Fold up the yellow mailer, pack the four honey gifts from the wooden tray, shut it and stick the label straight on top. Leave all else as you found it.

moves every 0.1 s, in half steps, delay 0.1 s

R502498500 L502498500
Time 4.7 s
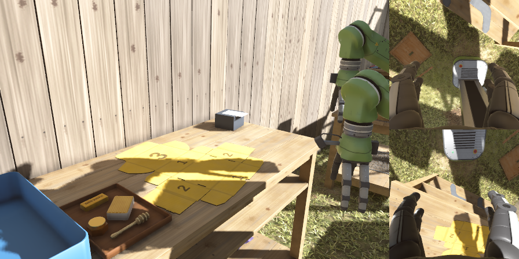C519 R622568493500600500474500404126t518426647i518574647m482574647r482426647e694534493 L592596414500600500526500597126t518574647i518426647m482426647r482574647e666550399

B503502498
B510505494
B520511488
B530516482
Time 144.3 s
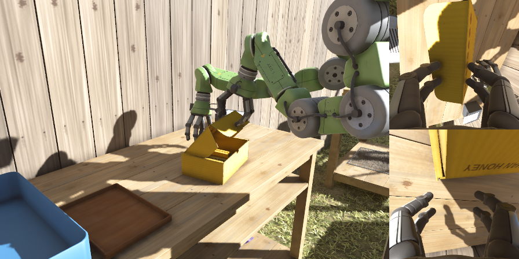C519 R500606532487597478450475417079t518452647i518547647m482547647r482452647e578549512 L528572497472595516419468549051t518533647i518466646m482467647r482533646e570552424

R516514452
R524508470
R518502484
R508502492 Li500502501
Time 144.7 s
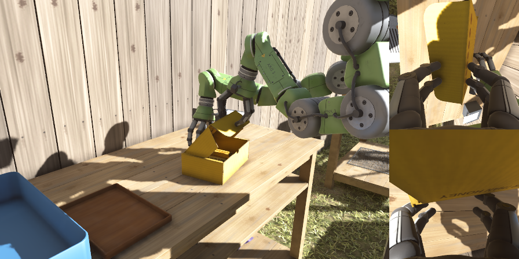C519 R503608525485596477451473417079t518452647i518547647m482547647r482452647e582554508 L528572497473595516419468549050t518533647i518467646m482466646r482533646e570552424

Li500500501
Rt500501500 Lm500502500
Ri500501500 Li500501500
Rt500502500 L502502498502500502500
L502510500504500506500
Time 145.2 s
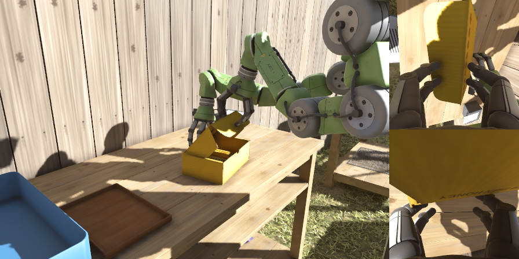C519 R503608525486596477451472417079t518452646i518547647m482547647r482452647e582554508 L528572497472595516419468549050t518533647i518467647m482467647r482533646e570552424

L500522500506500510500
L498530500508500512500
L498534500508500514500
Rt501501500 L500536500508500514500
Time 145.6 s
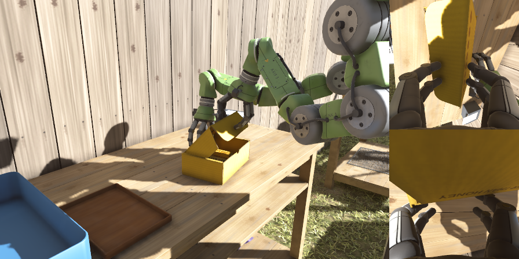C519 R503608525486596476451472417079t518452646i518547647m482547647r482452647e582554508 L528576497466592520421461547050t518533647i518467646m482467646r482533646e572558421

L500536498508500512500
Ri500501499 L502536496508500512500
Rt500501501 L504538496508500512500i500500501
L508536494508500512500
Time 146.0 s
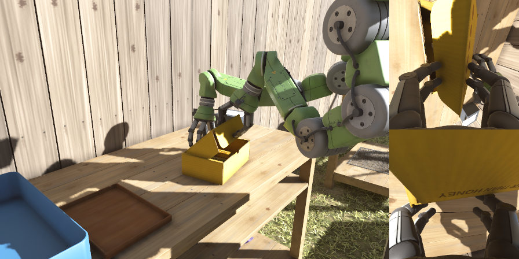C519 R503608525486596476451472417079t519452646i518547646m482547647r482452647e582554508 L528583497459588525425452545050t518533647i518467646m482467646r482534646e575564415

Ri500501500 L510532492508502512500
Rt500502500 L512532492508502512500
L510530492506500512500r500499500
L508522494504500508500t501499500
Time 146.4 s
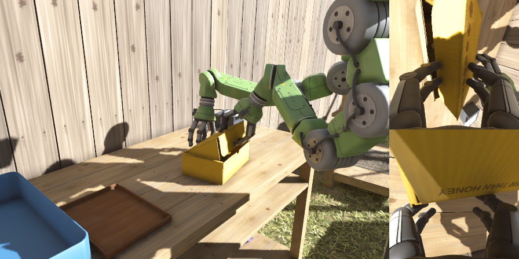C519 R503608525486596477451473417079t518452647i518548646m482547647r482452647e582554508 L530590496452583530429444543051t518534647i518466647m482467647r482534646e578568408

L504510496502500504500
L500504498i500502499
Lt500498499r500498500
Rt500502500i500497501m500498500r500502500 Lm500502500
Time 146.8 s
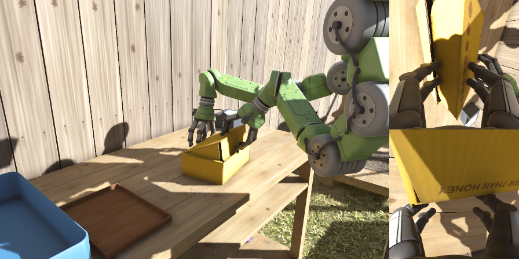C519 R503608525486596476451472417079t518453647i518548646m482547647r482452647e582554508 L530591496450581530431441542052t519534647i518465647m482466647r482534646e578569407

Rt500507500i500492501m500492500r500508500 L500504498494500490500i500503499
Rt500511500i500488500m500488500r500512500 L502506498486500478500t500497500i500505500m500504500r500496500
Rt500511500i500488500m500488500r500512500 L504506496482500470500t500493499i500510498m500510498r500490498
Rt500511500i500488500m500489500r500511500 L506506496480500466500r500491499
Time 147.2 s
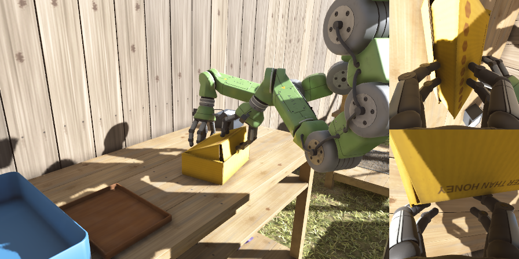C519 R503608525486596476451472417061t518462647i518539647m482537647r482462647e582554508 L531592495460588524424453546048t519532646i518468646m482468647r482532646e576566412

Rt500509498i500487498m500487498r500513498 L508510494480500466500i500507499
R502498500t500520495i500472492m500471492r500529492 L510514492482500470500i500503500m500503500
R492492510t500528490i500462484m500461484r500539484 L510522492484500476500t500498500r500495499
R482484522t500497502i500505502m500507502r500494502 L508524494488500480500t500500501m500499500
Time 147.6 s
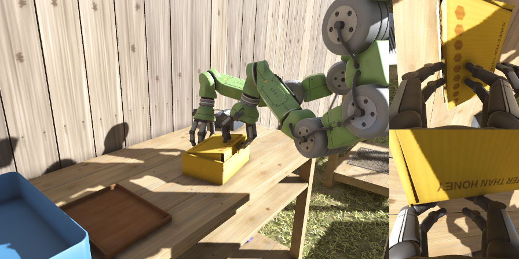C519 R503608526486596476451472418013t518483642i518512640m482510640r482489640e582554508 L533595494480597512417476550038t519528645i518474646m482474646r482530646e573561419

R484478530502500498500 L506520496492500486500t500505501i500494501m500494501r500503501
R494486520 Li500493501m500493501r500504501
Rm500511502r500489502 Lr500505501
Lr500505501
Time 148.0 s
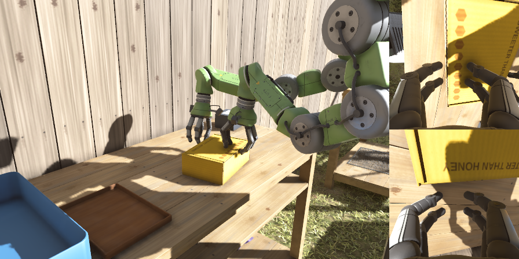C519 R500605530487596477450473417043t518470647i518529647m482529646r482471647e578550511 L534598493486599509416483551048t519532646i518468646m482468647r482531646e571560420

Lr500505501
R502490508504500498500i500501500 L502500498500500498500r500504501
R504476524508500496500 L502504498498500496500
R512456542514500492500 L502506498496500496500
